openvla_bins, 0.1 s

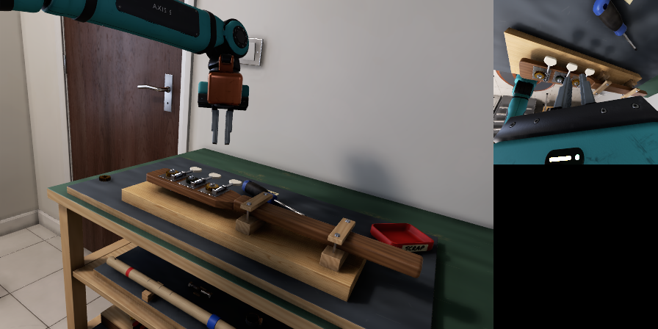R -57 -57 719, -5 100 -7, 99 5 11, 16. Camera 335, 11 -95 -30

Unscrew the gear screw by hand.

121 130 119 138 155 132 37
